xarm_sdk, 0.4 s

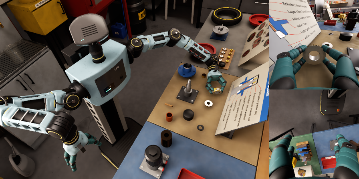R 318 -352 256, 0 0 -100, 0 100 0, 112, tips 19 -66 131, 19 66 131, -19 66 131, -19 -66 131. L 533 428 43, 59 -77 -25, -80 -60 -4, 36, tips 19 26 130, 19 -26 130, -19 -28 131, -19 28 131. Base. Camera 736 -374 951, -51 42 -75, 74 66 -13
right.set_servo_cartesian([317.8, -351.7, 255.6, 180.0, -0.1, -180.0])
right.set_gripper_position(850)
right.move_thumb(18.6, -65.9, 131.2)
right.move_index(18.6, 65.7, 131.2)
right.move_middle(-18.6, 65.7, 131.2)
right.move_ring(-18.6, -65.7, 131.2)
left.set_servo_cartesian([532.7, 428.0, 43.0, -171.3, -75.6, -61.8])
left.set_gripper_position(275)
left.move_thumb(18.9, 26.1, 130.1)
left.move_index(18.6, -26.2, 130.4)
left.move_middle(-18.6, -27.9, 130.7)
left.move_ring(-18.6, 28.3, 130.6)
base.move(0.0, 0.0, 0.0)

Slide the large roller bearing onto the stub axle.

right.set_servo_cartesian([317.6, -351.9, 255.6, 179.9, -0.2, -180.0])
left.set_servo_cartesian([533.1, 427.8, 30.4, -178.3, -76.3, -54.2])
left.set_gripper_position(163)
left.move_thumb(19.0, 13.3, 126.6)
left.move_index(18.6, -4.5, 123.5)
left.move_middle(-18.6, -4.1, 122.8)
left.move_ring(-18.6, 4.5, 122.7)
base.move(-0.1, 0.1, 0.0)
